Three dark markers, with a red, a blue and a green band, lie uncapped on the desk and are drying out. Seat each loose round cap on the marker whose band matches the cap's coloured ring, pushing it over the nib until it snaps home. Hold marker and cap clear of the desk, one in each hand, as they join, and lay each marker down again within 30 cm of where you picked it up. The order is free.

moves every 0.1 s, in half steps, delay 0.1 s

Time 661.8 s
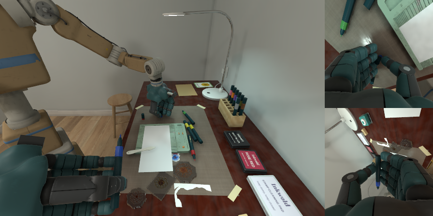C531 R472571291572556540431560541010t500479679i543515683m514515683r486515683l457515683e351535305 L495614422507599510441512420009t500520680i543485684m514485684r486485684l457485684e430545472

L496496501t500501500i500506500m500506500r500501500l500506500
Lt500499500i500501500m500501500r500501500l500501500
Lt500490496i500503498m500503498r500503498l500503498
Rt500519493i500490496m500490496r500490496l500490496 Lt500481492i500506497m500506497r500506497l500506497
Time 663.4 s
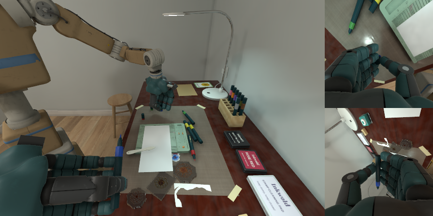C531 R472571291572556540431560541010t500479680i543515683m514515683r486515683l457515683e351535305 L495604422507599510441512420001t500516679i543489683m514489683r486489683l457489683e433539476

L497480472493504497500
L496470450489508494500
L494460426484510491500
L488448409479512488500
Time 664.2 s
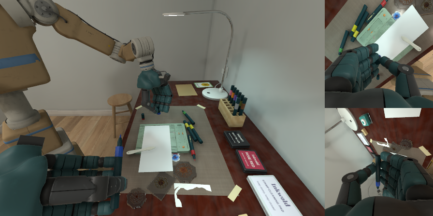C531 R472571291572556540431560541010t500479680i543515683m514515683r486515683l457515683e351535305 L492587390518597484432501427001t500516679i543489683m514489683r486489683l457489683e435540470

L472436398468510494500
L470434398467508496500
L468432400467506498500
L467432403467506498500
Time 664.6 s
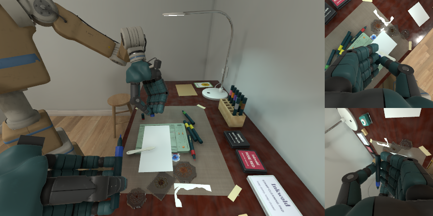C531 R472571291572556540431560541010t500479680i543515683m514515683r486515683l457515683e351535305 L485572364520588458427485433001t500516679i543489683m514489683r486489683l457489683e438543462

L467430403465504501500
L465428405464502505500
L463428407465502507500
L465434413469502508500
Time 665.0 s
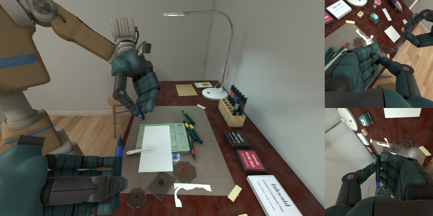C531 R472571291572556540431560541010t500479680i543515683m514515683r486515683l457515683e351535305 L478557343517575436427467441001t500516679i543489683m514489683r486489683l457489683e439546452

L470444422473502509500
L477462435479502508500
L483482446487500505500
L490498459493500504500
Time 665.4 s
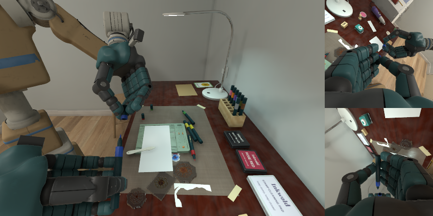C531 R472571291572556540431560541010t500479680i543515683m514515683r486515683l457515683e351535305 L474549327512566426429454447001t500516679i543489683m514489683r486489683l457489683e438550440

L493506473
L495506485
L496504491
hold
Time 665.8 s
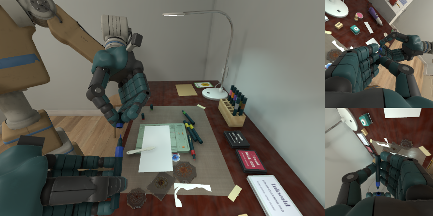C531 R472571291572556540431560541010t500479680i543515683m514515683r486515683l457515683e351535305 L473551323512565425429453448001t500516679i543489683m514489683r486489683l457489683e436553434

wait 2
L498498498
L499500494
L500504492
L502506489
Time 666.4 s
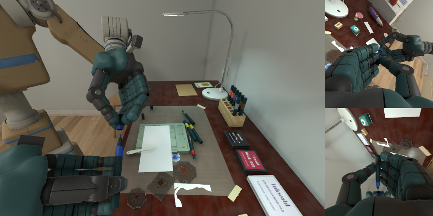C531 R472571291572556540431560541010t500479680i543515683m514515683r486515683l457515683e351535305 L473551322512565425429453448001t500516679i543489683m514489683r486489683l457489683e435554433

L501506485t500482492m500511495r500511495
L499506484
L497508482
L498510480
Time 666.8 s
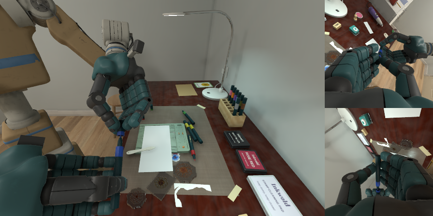C531 R472571291572556540431560541010t500479680i543515683m514515683r486515683l457515683e351535305 L474554319511565425429452448001t500516679i543489683m514489683r486489683l457489683e434555430

L498510480
L496510480
L497510482
L497508482
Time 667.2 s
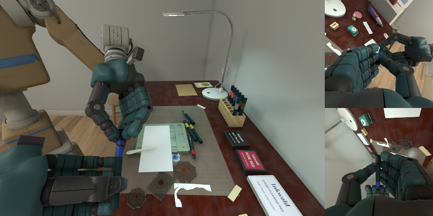C531 R472572291572556540431560541010t500479680i543515683m514515683r486515683l457515683e351535305 L474557314511565425429453448001t500516679i543489683m514489683r486489683l457489683e431557425

L498510480
R498488511502498498500 L498512478
L498510480
Rt500522491i500491497m500491497r500491497l500491497 L497510482t500481491m500509496r500509496
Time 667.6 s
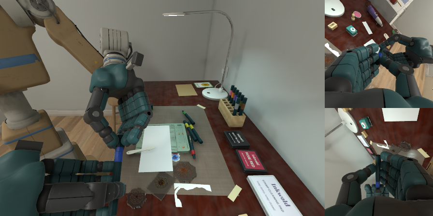C531 R471573289572557539431559541010t500478680i543515683m514515683r486515683l457515683e351535305 L474559311512565425429453448001t500516679i543489683m514489683r486489683l457489683e429558421

L497508486
L498506488
hold
hold
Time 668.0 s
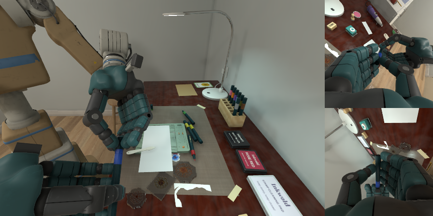C531 R471573288572557539431559542010t500479680i543515683m514515683r486515683l457515683e351535304 L474559310512565425429453448001t500515678i543488683m514488683r486488683l457488683e429558420

L496502493
L498498500
L498492509
L497488515
L497488515
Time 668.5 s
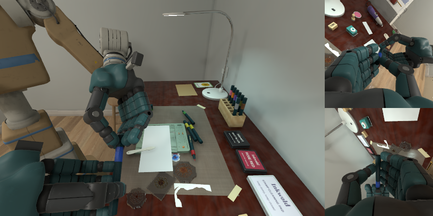C531 R472572289572557539431559541010t500479680i543515683m514515683r486515683l457515683e351535305 L474558312512565425429453448001t500515678i543488683m514488683r486488683l457488683e430558422

L496490511
L497492507
hold
hold
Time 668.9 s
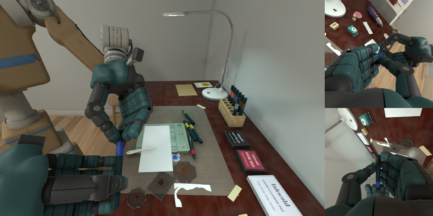C531 R472571291572556541431560540010t500479680i543515683m514515683r486515683l457515683e351535305 L474557314512565425429453448001t500515678i543488683m514488683r486488683l457489683e431557425

L496496503t500485494i500507497m500507497r500507497l500507497
L496496501t500495498i500502499m500502499r500502499l500502499
L496496499t500501500i500499500m500499500r500499500l500499500
L496496501t500501500i500499500m500499500r500499500l500499500
L498492509t500501500i500498500m500498500r500498500l500498500
R495494503498498498500 L497486517t500502500i500498500m500498500r500498500l500498500
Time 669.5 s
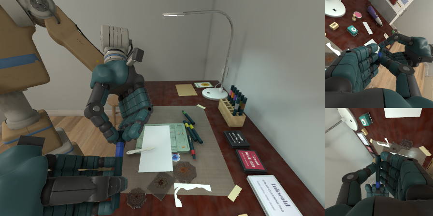C531 R472571291572556541431560541010t500479680i543515683m514515683r486515683l457515683e351535305 L474557314512565425429453448005t500517679i543487683m514487683r486487683l457487683e431557424

R492496502491492494500 L497480525t500506500i500493500m500493500r500493500l500493500
R492496502479482488500 L497478527t500514500i500488500m500489499r500489499l500488500
R492498502459468478500 L495484517t500517500i500488500m500487500r500486499l500488500
R495494503442456466500 L495494507t500511501m500492500r500490500
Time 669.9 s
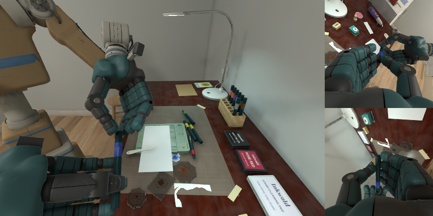C531 R472571291572556541432569526010t500479680i543515683m514515683r486515683l457515683e351534305 L474554319512565425429453448022t500525679i543478683m514478683r486478683l457478683e434555430

R495496503433448462500 L493508495498502500500t500504501r500496500
R496494503429446459500 L489520488496504501500t500500501
R496494503427444459500 L486536480493506504500
R495496503429444461500 L483548475491508504500
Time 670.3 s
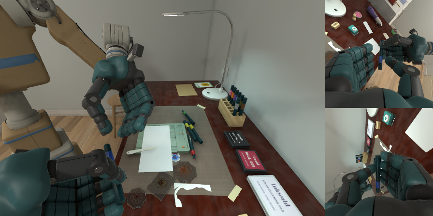C531 R472571291572556540458582462010t500479680i543515683m514515683r486515683l457515683e351535305 L473557317510563423428451450034t500532680i543472684m514472684r486472684l457472684e430558430

R495494503438450463500 L482550471491508504500
R492496502449460469500 L482548471491506504500
R492496502466474480500 L486542470493504504500
R495494503482486491500 L490534467496504503500
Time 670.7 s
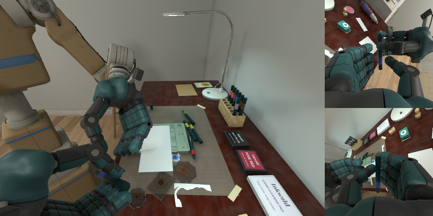C531 R472571291572556541494564423010t500479680i543515683m514515683r486515683l457515683e351535305 L470568312504559419428446457034t500532680i543472684m514472684r486472684l457472684e425562427

L495526464498502500500
L497522464
L496518470
L496512478
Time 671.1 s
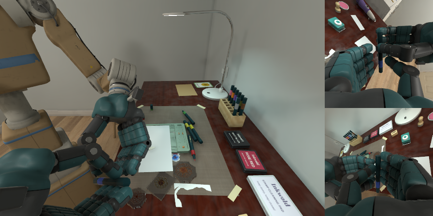C531 R472571291572556541501557418010t500479680i543515683m514515683r486515683l457515683e351534305 L470575304502557418427444460034t500532680i543472684m514472684r486472684l457472684e421564421

L498504488
L497498495
R495496503500500498500
hold
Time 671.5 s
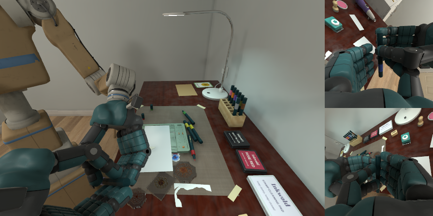C531 R472571291572556541501558418010t500479680i543515683m514515683r486515683l457515683e351535305 L469577300502557418427444460034t500532680i543472684m514472684r486472684l457472684e419565417

hold
hold
Lt500495500i500505500m500505500r500505500l500505500
hold
Lt500495500i500505500m500505500r500505500l500505500
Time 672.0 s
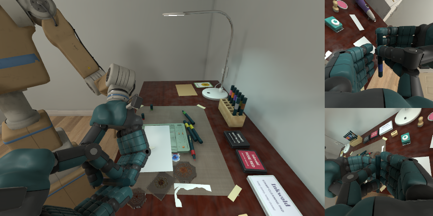C531 R472571291572556541502557418010t500479680i543515683m514515683r486515683l457515683e351535305 L469577301502557418428444460028t500529680i543475684m514475684r486475684l457475684e419565417

Lt500495500i500505500m500505500r500505500l500505500
Lt500495500i500505500m500505500r500505500l500505500
Lt500495500i500505500m500505500r500505500l500505500
Lt500498500i500505500m500505500r500505500l500505500
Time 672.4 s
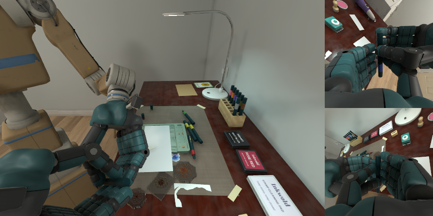C531 R472571291572556541502557418010t500479680i543515683m514515683r486515683l457515683e351535305 L469577301502557418428444460019t500525681i543480684m514480684r486480684l457480684e419565417

Lt500501500i500505500m500505500r500505500l500505500
L498498500t500501500i500505500m500505500r500505500l500505500
Li500505500m500505500r500505500l500505500
Li500499500m500505500r500505500l500505500
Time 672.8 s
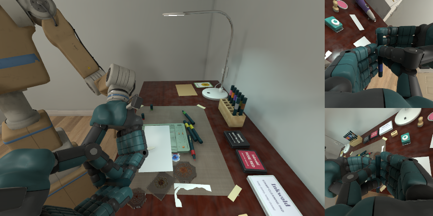C531 R472571291572556541502557418010t500479680i543515683m514515683r486515683l457515683e351535305 L469577301502557418428444459014t500526681i543486684m514486684r486486684l457486684e419565417

Lm500500499r500505500l500505500
Lt500498499i500501499m500501499r500501499l500501499
Lt500490496i500504498m500504498r500504498l500504498
Lt500481493i500508497m500508497r500508497l500508497
Lt500476490i500510496m500510496r500510496l500510496
hold
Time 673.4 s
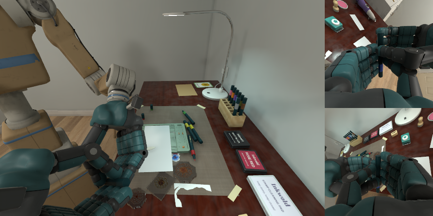C531 R472571291572556541502557418010t500479680i543515683m514515683r486515683l457515683e351535305 L469577301502557418428444459010t500524680i543488683m514488683r486488683l457488683e419565417

Lt500478491
Ll500510496
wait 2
Rt500511496i500495498m500495498r500495498l500495498
Rt500499500i500499500m500499500r500499500l500499500
Ri500501500m500501500r500501500l500501500
Rt500499500i500502500m500502500r500502500l500502500
Rt500499500i500503500m500503500r500503500l500503500
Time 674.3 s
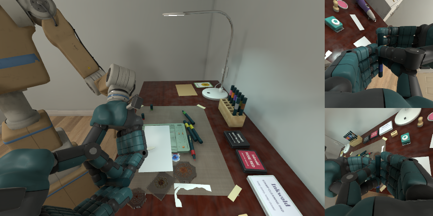C531 R472571291572556541502557418014t500477680i543517684m514517684r486517684l457517684e351535305 L469577301502557418428444459010t500524680i543488683m514488683r486488683l457488683e419565417

Rt500498500i500503500m500503500r500503500l500503500
Rt500491500i500510500m500510500r500510500l500510500
Rt500488500i500511500m500511500r500511500l500511500
Rt500492500
Rt500497500
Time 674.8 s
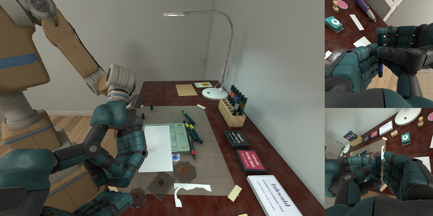C531 R472571291572556541502558418032t500469680i543526684m514526684r486526684l457526684e351535305 L469577300502557418428444460010t500524680i543488683m514488683r486488683l457488683e419565417

hold
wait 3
L501500504
L507504507
L516510511502502498500
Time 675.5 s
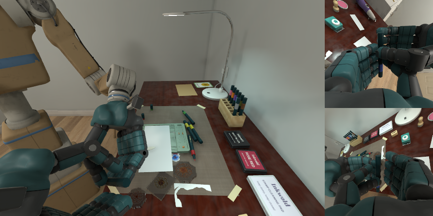C531 R472571291572556541502558418036t500467680i543529684m514529684r486529684l457529684e351535305 L470578301502557418428444459010t500524680i543488683m514488683r486488683l457488683e419565418

L526514517501504496500
L532518528502508489500
L538516537504516479500
L537510544508526468500
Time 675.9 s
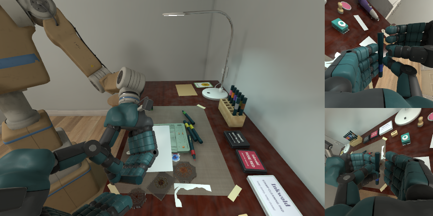C531 R472571291572556541502557418036t500467680i543529684m514529684r486529684l457529684e351535305 L477582306501558419422450463010t500524680i543488683m514488683r486488683l457488683e423563421

L534502550510534459500
L531498555512538455500
L530500559512540455500
L527502564514542457500
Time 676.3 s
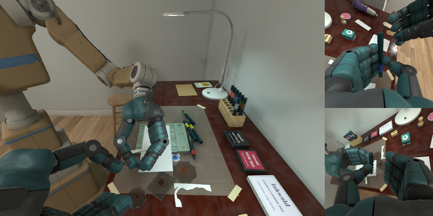C531 R472571291572556541502558418036t500467680i543529684m514529684r486529684l457529684e351535305 L486584319499565424402483487010t500524680i543488683m514488683r486488683l457488683e431557430

L526504568516544456500
L526504572514544458500
L525504577515546460500
L524506579517548460500
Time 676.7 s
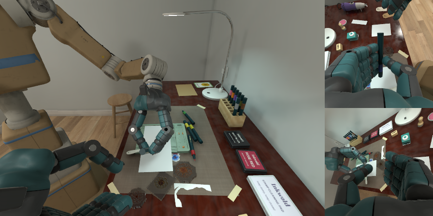C531 R472571291572556541502558418036t500467680i543529684m514529684r486529684l457529684e351535305 L492585333497572431402512516010t500524680i543488683m514488683r486488683l457488683e435553436

L522508581517548462500
L519508586517550464500
L517508588518550466500
L517506588516552468500
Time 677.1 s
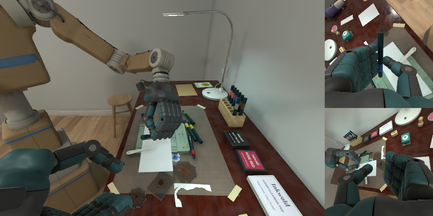C531 R472571291572556541502558418036t500467680i543529684m514529684r486529684l457529684e351535305 L497588354495582443426535557010t500524680i543488683m514488683r486488683l457488683e440546448

L516506591517554470500
L514508593517554472500t500479492i500510496m500510496r500510496l500511495
L512508593517554474500
L510506594518556476500
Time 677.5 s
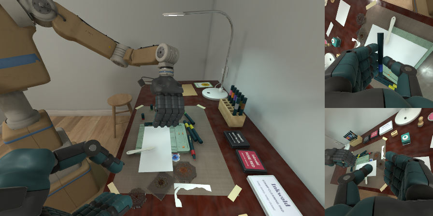C531 R472571291572556541502558418036t500467680i543529684m514529684r486529684l457529684e351535305 L501591375493590456464539585010t500524680i543488683m514488683r486488683l457488683e442540457

L508506594516558477500
L508506592516558478500
L506506593517558480500
L505504587515558483500
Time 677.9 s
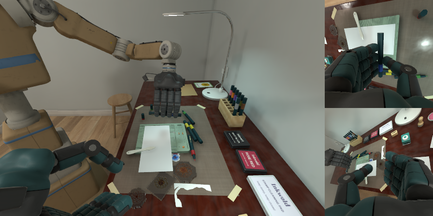C531 R472571291572556541502557418036t500467680i543529684m514529684r486529684l457529684e351535305 L503593393492595469506532595010t500524680i543488683m514488683r486488683l457488683e442536463

L503506587513560485500
L504508585514560487500
L504510581512560487500
L503510575512560487500
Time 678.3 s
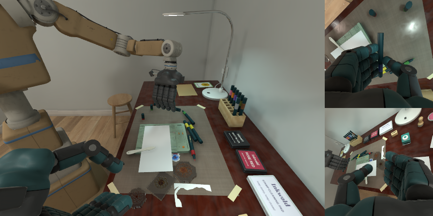C531 R472571291572556541502557418036t500467680i543529684m514529684r486529684l457529684e351535305 L505595412491598482551520584010t500524680i543488683m514488683r486488683l457488683e442531470

L504512571512562487500
L505516566510562488500
L504520562508562490500
L505522556508558490500
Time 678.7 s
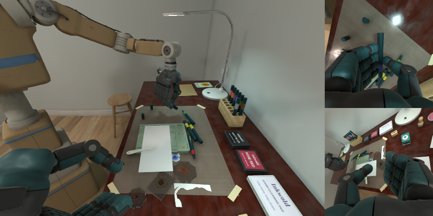C531 R472571291572556541502558418036t500467680i543529684m514529684r486529684l457529684e351535305 L506599428494600493585509552010t500524680i543488683m514488683r486488683l457488683e440528476

L505526548508556490500
L503532538506548491500
L503538528505536493500
L499540516503522495500
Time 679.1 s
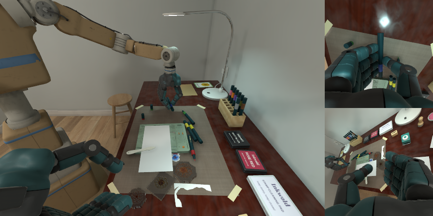C531 R472571291572556541502557418036t500467680i543529684m514529684r486529684l457529684e351535305 L508607437498600499599502515010t500524680i543488683m514488683r486488683l457488683e437529479

L497538507
L498530502500502498500
L498520498
L496508499
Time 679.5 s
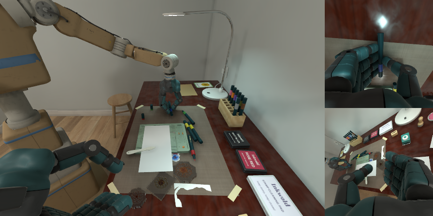C531 R472571291572556541502557418036t500467680i543529684m514529684r486529684l457529684e351535305 L509616439500600499600500507010t500524680i543488683m514488683r486488683l457488683e435535477

L496502499
L496504501
hold
hold
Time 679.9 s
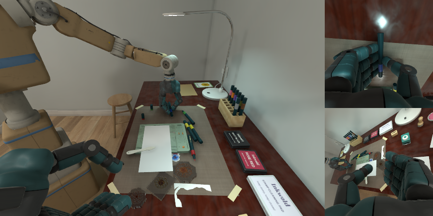C531 R472571291572556541502557418036t500467680i543529684m514529684r486529684l457529684e351534305 L509616439500600500600500507010t500524680i543488683m514488683r486488683l457488683e435535476

R498496502 L496502501t500490497i500505498m500505498r500505498l500506498
R500498502 Lt500501500i500501500m500501500r500501500l500501500
Li500499500m500499500r500499500l500499500
R498498502500500502500 L494500501t500501500i500498500m500498500r500498500l500498500
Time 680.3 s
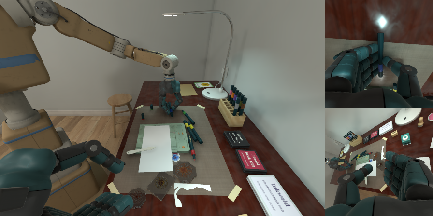C531 R473572291572556541502558418036t500467680i543529684m514529684r486529684l457529684e352533305 L509616439500600500600500507012t500525680i543488683m514488683r486488683l457488683e435535476

L494498501t500501500i500497500m500497500r500497500l500497500
R496496501 L494494501t500502500i500497500m500497500r500497500l500497500
R494496501 L494488501t500510500i500489499m500489499r500489499l500487500
L496478501t500511500i500486500m500487500r500487500
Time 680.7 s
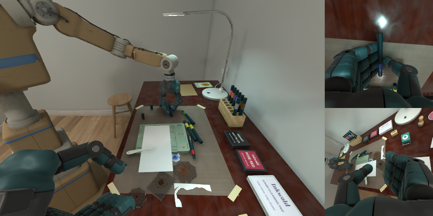C531 R473572291572557541501558418036t500467680i543529684m514529684r486529684l457529684e352532305 L509615439500600500600500508020t500528680i543483683m514483683r486483683l457483683e435535477

L498464500500496500500t500507500i500490500m500490500r500490500
L502454500500492500500t500501500
L510450498500480498500t500497500
L516452497500468498500t500496500
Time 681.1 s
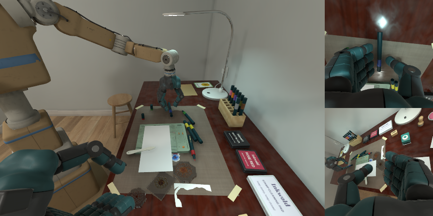C531 R473572291572557541501558418036t500467680i543529684m514529684r486529684l457529684e352532305 L509608439500600500599500513035t500534680i543473683m514473683r486473683l457473683e436531479

L524458495500456498500
L527466495500444498500
L527474495499440496500
L527476493497438496500
